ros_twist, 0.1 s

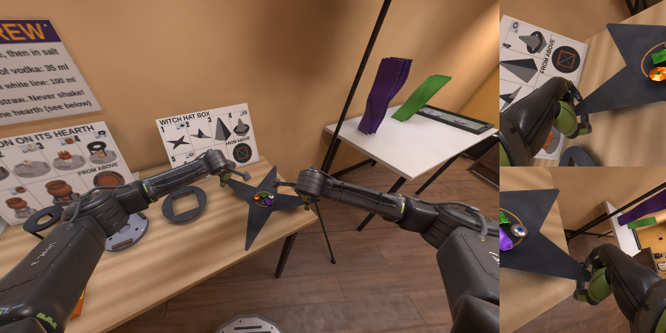R 483 -245 55, -10 -21 -97, 92 -39 -1, 15, tips 17 25 107, 17 67 108, 6 44 65, -10 43 58, -22 41 53. L 610 70 55, 8 21 -97, -93 36 0, 16, tips 16 -25 107, 17 -66 108, 6 -45 65, -10 -42 58, -22 -41 52. Base. Head -3 41. Camera 108 -5 576, 75 -4 -66, -5 -100 0

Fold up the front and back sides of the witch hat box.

right_twist: {linear: {x: 0.000, y: 0.004, z: -0.001}, angular: {x: 0.00, y: 0.00, z: 0.00}}
right_gripper: {position: 0.001}
right_thumb: {thumb_x: 0.000, thumb_y: 0.000, thumb_z: 0.000}
right_index: {index_x: 0.000, index_y: 0.000, index_z: 0.000}
right_middle: {middle_x: 0.000, middle_y: 0.000, middle_z: 0.000}
right_ring: {ring_x: 0.000, ring_y: 0.000, ring_z: 0.000}
right_little: {little_x: 0.000, little_y: 0.000, little_z: 0.000}
left_twist: {linear: {x: 0.000, y: 0.000, z: 0.000}, angular: {x: 0.00, y: 0.00, z: 0.00}}
left_gripper: {position: 0.000}
left_thumb: {thumb_x: 0.000, thumb_y: 0.000, thumb_z: 0.000}
left_index: {index_x: 0.000, index_y: 0.000, index_z: 0.000}
left_middle: {middle_x: 0.000, middle_y: 0.000, middle_z: 0.000}
left_ring: {ring_x: 0.000, ring_y: 0.000, ring_z: 0.000}
left_little: {little_x: 0.000, little_y: 0.000, little_z: 0.000}
cmd_vel: {linear: {x: 0.000, y: 0.000}, angular: {z: 0.00}}
head: {pan: 0.00, tilt: 0.00}
